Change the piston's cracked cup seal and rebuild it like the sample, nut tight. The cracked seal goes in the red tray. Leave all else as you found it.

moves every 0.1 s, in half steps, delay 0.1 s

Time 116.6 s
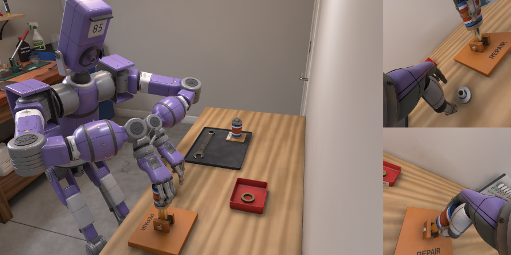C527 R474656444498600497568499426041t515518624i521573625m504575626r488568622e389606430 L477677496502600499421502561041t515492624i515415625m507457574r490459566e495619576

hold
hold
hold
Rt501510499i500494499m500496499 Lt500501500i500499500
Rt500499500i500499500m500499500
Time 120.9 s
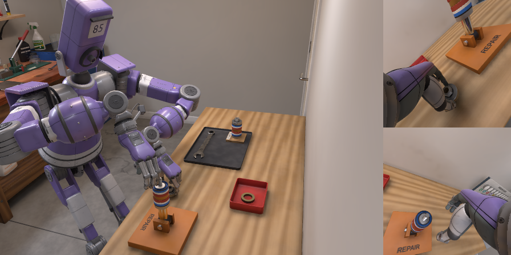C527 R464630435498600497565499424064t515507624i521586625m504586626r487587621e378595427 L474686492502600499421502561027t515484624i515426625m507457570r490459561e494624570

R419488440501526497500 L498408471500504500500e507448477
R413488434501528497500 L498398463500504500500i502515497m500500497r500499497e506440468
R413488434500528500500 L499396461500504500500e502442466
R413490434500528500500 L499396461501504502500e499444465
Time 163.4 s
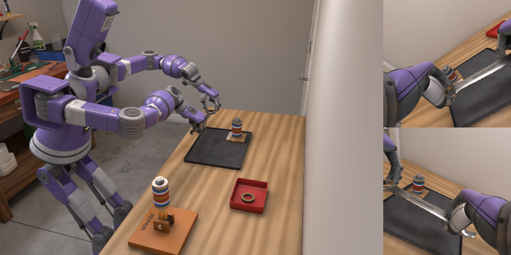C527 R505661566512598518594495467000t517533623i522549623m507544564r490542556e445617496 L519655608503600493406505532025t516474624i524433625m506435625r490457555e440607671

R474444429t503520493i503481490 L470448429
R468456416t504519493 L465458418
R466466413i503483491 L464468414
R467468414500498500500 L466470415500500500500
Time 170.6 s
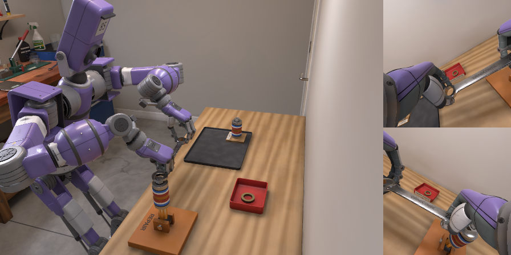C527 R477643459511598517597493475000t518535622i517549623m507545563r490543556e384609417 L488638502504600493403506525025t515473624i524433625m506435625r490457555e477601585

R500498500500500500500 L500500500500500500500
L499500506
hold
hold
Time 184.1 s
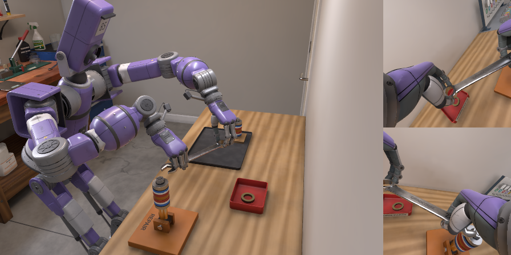C527 R489639459519598508566493425000t518535622i517548622m507545563r490544556e408608425 L522632489500600491433506574025t515474624i524433625m506435625r490457555e475589577

R495488560500468500500 L457492593501470502500e486460594
R494490565500466500500 L454494593501472502500
R491492565502466499500 L451494590501472502500
R490492563502468499500 L448494587501470502500
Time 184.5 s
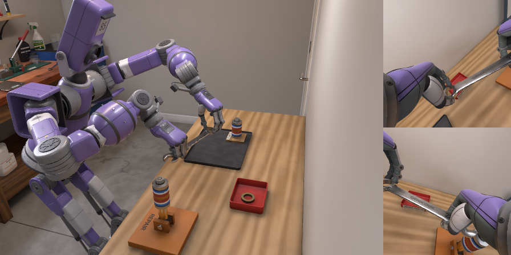C527 R488636473516598512582493443000t518535622i517548622m507545563r490544556e409607426 L513630509502600491418507556025t515474624i524433625m506435625r490457555e472580598

R492492562501468502500 L447492585501470502500
R492492559501468502500 L449492580501472502500
R492492555502470499500 L452494570501474502500e475490554
R493494542502476499500 L462496552501482502500e479488537
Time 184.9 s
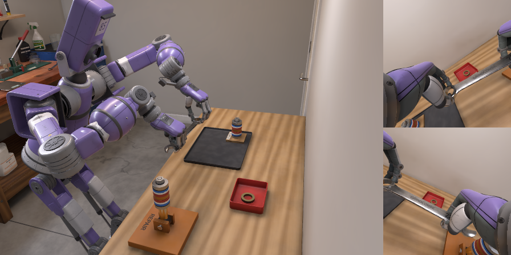C527 R486635486513598515593493463000t518535622i517548622m507545563r490544556e412607428 L502629527504600492407507536025t515474624i525433625m506435625r490457555e467578614

R495496529503484501500 L474498533501488502500
R497498514 L486500516
hold
R500498500500498500500
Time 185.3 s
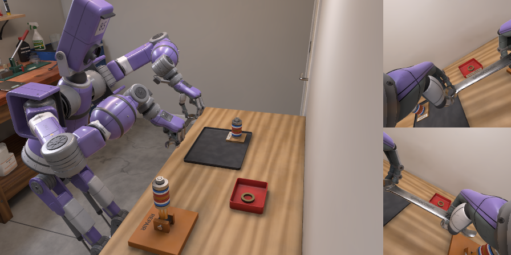C527 R485634491512598517596493471000t518535622i517549623m507545563r490544556e413607429 L497628533504600492404506527025t515474624i525433625m506435625r490457555e464576620

hold
hold
hold
B499502500
B497508500
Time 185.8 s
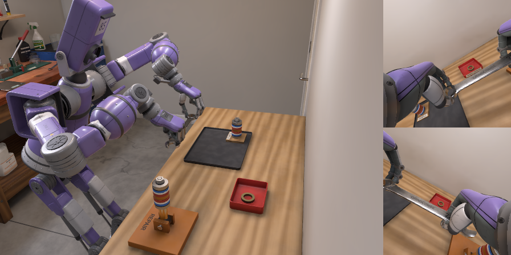C527 R485634491512598517596493472000t518535622i517549623m507545563r490544556e413607429 L497628533504600492404506528025t515474624i525433625m506435625r490457555e464576620

B494517500
B492524499
Rt501520492 B490529499
B489530499
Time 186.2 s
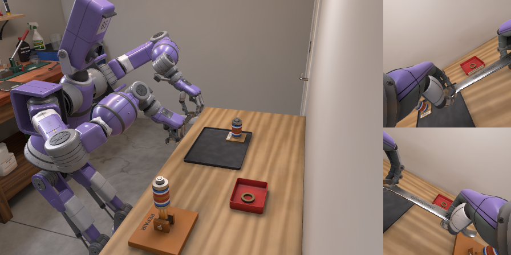C527 R485634499512598517596493472000t518535622i517549623m507545563r490544556e413607435 L497628541504600492404506528025t515474624i525433625m506435625r490457555e464576626

B490528499
B492521499
B495514500
hold
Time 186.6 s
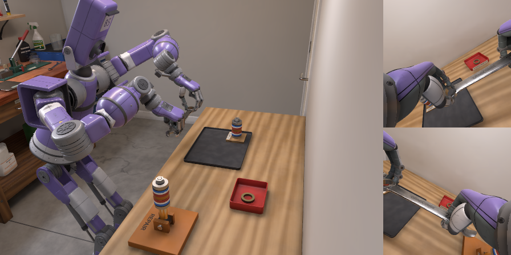C527 R484634510512598516596493472000t517536622i517549623m507545563r490544556e412607448 L496628552504600492404506528025t515474624i525433625m506435625r490457555e463576638

hold
hold
hold
hold
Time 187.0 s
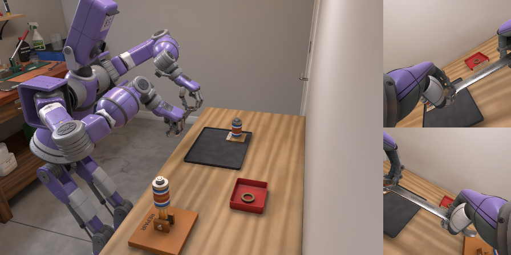C527 R484634510512598517596493472000t517536622i517549623m507545563r490544556e412607449 L497628553504600492404506528025t515474624i525433625m506435625r490457555e463576640

hold
hold
Lt499473491i497517495
hold
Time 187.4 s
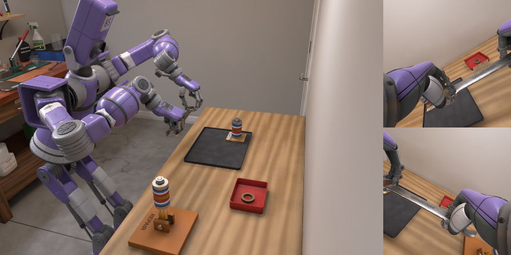C527 R484634511512598516596493472000t517536622i517549623m507545563r490544556e412607449 L497628553504600492404506528025t515474624i524433625m506435625r490457555e463576640

hold
R509500522500500500500 L509502522
R519504545 L520504547
R529506569 L530506571
R536506584500502500500 L537508585
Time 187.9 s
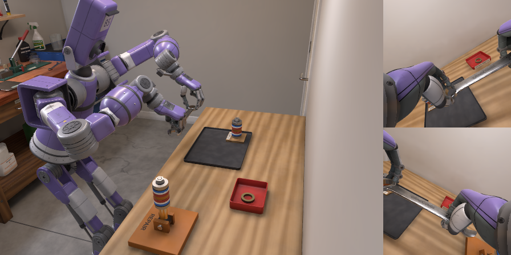C527 R486635515512598516596493472000t517536622i517549623m507545563r490544556e417607452 L498628558504600492404506528025t515474624i524433625m506435625r490457555e462578644

R539506591 L540510590500502500500e458530569
R539506591 L541510592
R539510591 L540510590
R538514590502502499500 L539516589500502500500
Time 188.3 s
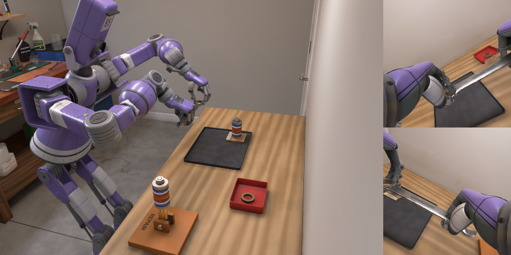C527 R494636534511598516595494471000t517536622i517549623m507545563r490544556e431607467 L507630577504600492404506529025t515474624i524433625m506435625r490457555e453585658

R537526588 L538528587
R533538583 L536540584501504502500
R531550575 L532552574
R528560567 L530562566
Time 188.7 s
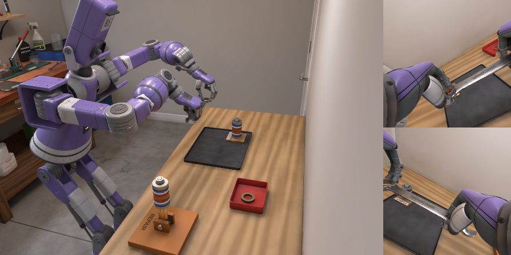C527 R502642553511598516595494470000t517536622i517549623m507545563r490544556e441608484 L515636596503600492405505530025t515474624i524433625m506435625r490457555e445594668

R522576554 L522576554
R517582541 L517584541e489518512
R512592526 L513594528e497514502
R507594515502502499500 L507594515e505514497
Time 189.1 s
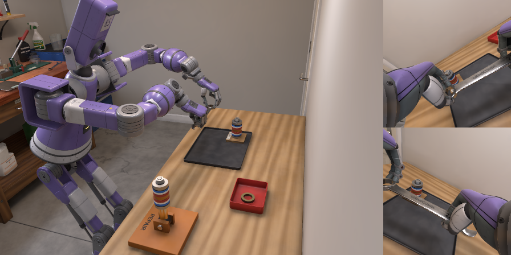C527 R507658566511598516595494470000t517536621i517549623m507545563r490544556e444616497 L520652608503600492405505530025t515474624i524433625m506435625r490457555e441599671

R503592505 L502592503e512514493
R500586500 L500588500e515512490
R499564498 L499568498
R499548498 L499550498
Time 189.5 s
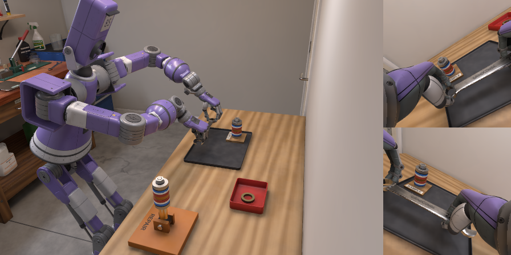C527 R508678568512598516595494469000t517536621i517549623m507545563r490544556e443626501 L521672610503600492405505530025t515474624i524433625m506435625r490457555e444602670

R499536498t501518493i504482491 L499538498
R499530498 L499532498
R499516498 L499518498
hold
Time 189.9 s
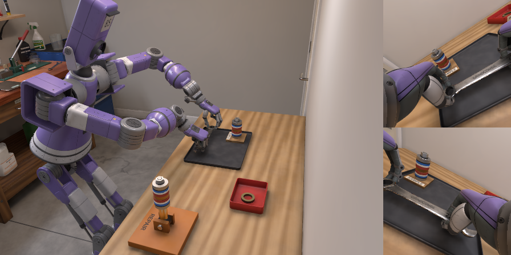C527 R507687568512598516595494469000t517536622i517549623m507545563r490544556e442631502 L521681610503600492405505530025t515474624i524433625m506435625r490457555e446604668

hold
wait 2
Rt500509497i502491496 L500502500
Rt501500500i500499500 L500504500
Rt500499500i500501500 L500508500
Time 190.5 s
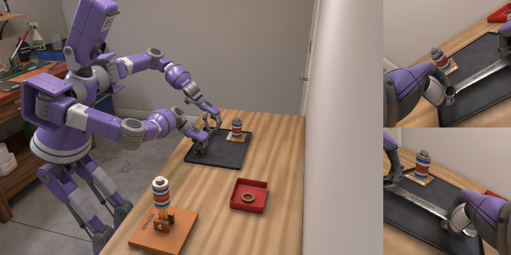C527 R507688568512598516595494469000t517536622i517549623m507545563r490544556e442631502 L521682610503600492405505530025t515474624i524433625m506435625r490457555e446604668

Rt500499500i500501500 L500512500
R502500499t500499499i500501499 L500514500
Rt500499500i500502500 L499514498
Rt499491501i498515501m500499504r500498504 L499514498
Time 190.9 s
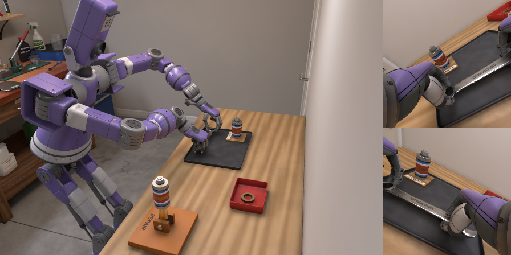C527 R508688568512598516595493469002t517532622i517552623m507545563r490544556e442631502 L521685610503600492405505530025t515474624i524433625m506435625r490457555e447605667

Rt498483502i498523502r500497506 L500516500
Rt498482501i498518501m500499508r500497507 L500512500
R498500501498500501500t498486501i499509501r500499505 L500510500
Rt499491500m500500506r500500504
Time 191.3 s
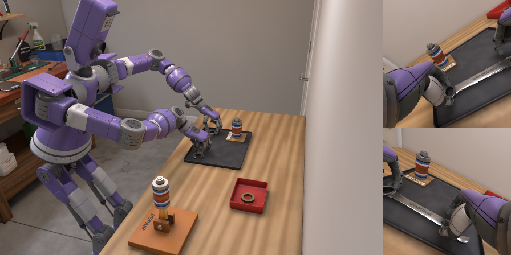C527 R508688568512598517595493469023t516519624i515570625m507544567r490541561e442631502 L521688610503600492405505530025t515474624i524434625m506435625r490457555e448606666

Rt499495500
R500502500t499498500
Rt499500500
Rt499501500 Lt502473491
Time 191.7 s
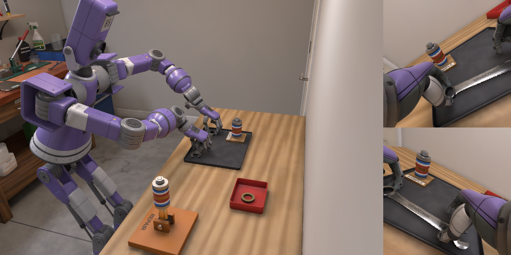C527 R507688568512598516595494469035t515509624i515575625m507543573r490540565e442631502 L521688610503600492405505530025t513474624i524434625m506435625r490457555e448606666

Rt499503500
Rt499504500
Rt500505500 Lt502479494i498513496m500508497
Rt500506501 L500502500t501493499i499504499m500503499
Rt500506501 Lt500501500i500499500m500499500
Rt500507500 Lt500501500i500499500m500498500
Lt499502500i500498500m500498500
Rt500506500 L500502500499500498500t499502500i500498500m500498500
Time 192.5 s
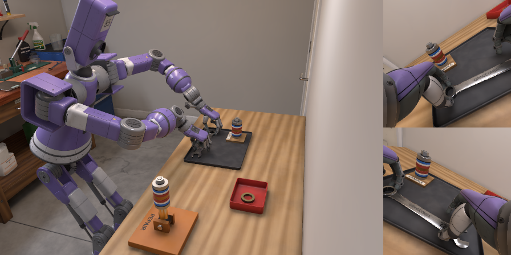C527 R507688568511598516595494469032t514512625i515575625m507544574r490540566e442631502 L521688610503600492405505530028t514476625i524432625m506434625r490457555e448606666

Rt500505500 Lt500506500i500495500m500494500r500501502
L500502500500500500500t501509500i500493500m500491500r500501505
L500502500t501509500i500495500m500493500r500501505
Lt502507500m500497500r500501505
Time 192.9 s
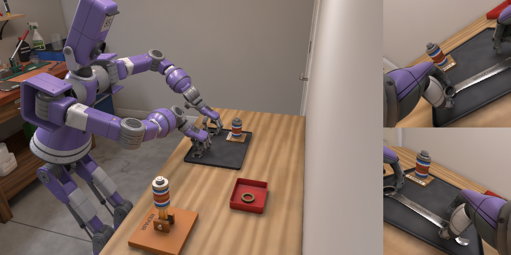C527 R507688568511598516595494469028t515516625i515575625m507544574r490540566e442631502 L521688610504600492405506530037t514479624i524427625m506427625r490458558e448606667

R502498499t500502499 L500498500r500501505
R502480499 L500480500r500501505
R500456500t500500499 L500456500t500499500
R497432502t500498500 L498432501t500497500
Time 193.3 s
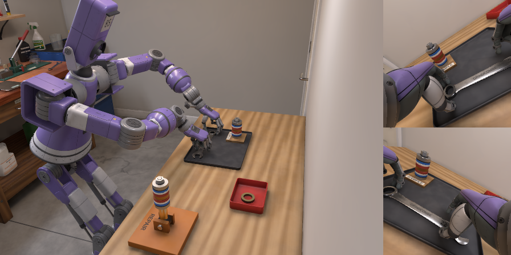C527 R508686568512598516595494469026t515518624i515575625m507544574r490540566e442630502 L521687610503600492405505530047t515486624i524424625m506424625r490459564e447606667

R494416502t500499501 L494416502t500496500e476480518
R486412504t500501501e507460489 L486410504e469480522
R476414508e506464491 L476414508
R469420510 L469420510
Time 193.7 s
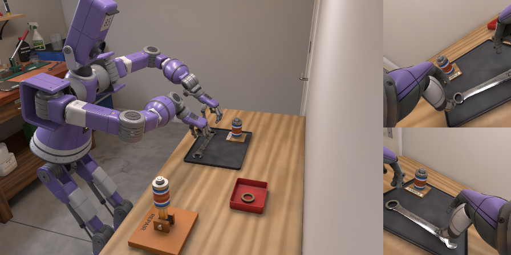C527 R506669568512598516595493469027t515517625i515575625m507544574r490540566e444621499 L520670610504600492405506530043t516482624i524424625m506424625r490459566e442602671

R467418511 L467420511
R470440509 L470440509
R481458507 L480458506
R492480505 L490480504
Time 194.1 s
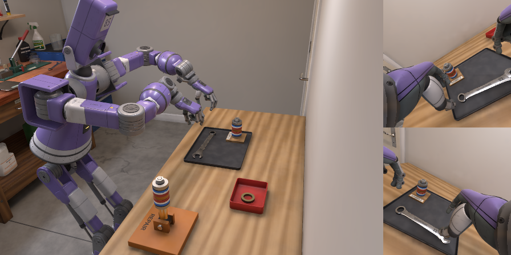C527 R499653570512598516595493469026t515519625i515575625m507544574r490540566e445614498 L513654613504600492405506530043t516482624i524424625m506424625r490459566e433602676

R498494501 L498494501
hold
hold
hold
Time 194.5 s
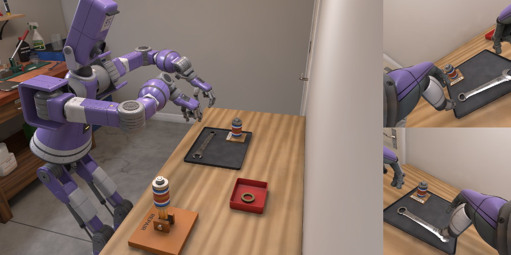C527 R498650571512598516595494469026t515519625i515575625m507544574r490540566e445612499 L511651613503600492405506530043t516482624i524424625m506424625r490459566e432602677

hold
hold
hold
hold
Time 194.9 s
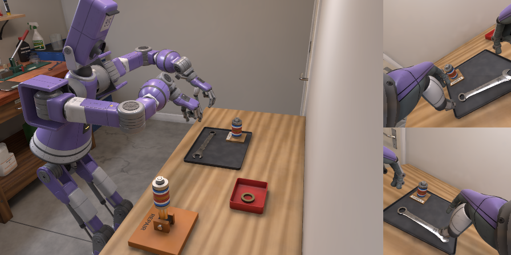C527 R498650571512598516595494469026t515519625i515575625m507544574r490540566e445612499 L511651613503600492405506530043t516482624i524424625m506424625r490459566e432602676

hold
hold
hold
hold
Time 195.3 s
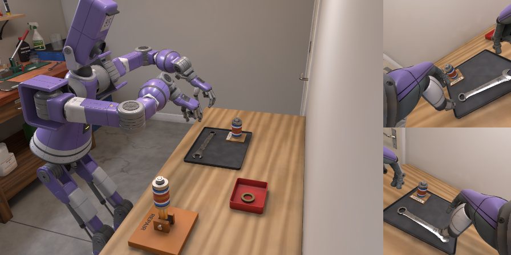C527 R498650571512598516595494469026t515519625i515575625m507544574r490540566e445612499 L511651613503600492405506530043t516482624i524424625m506424625r490459566e432602676

done
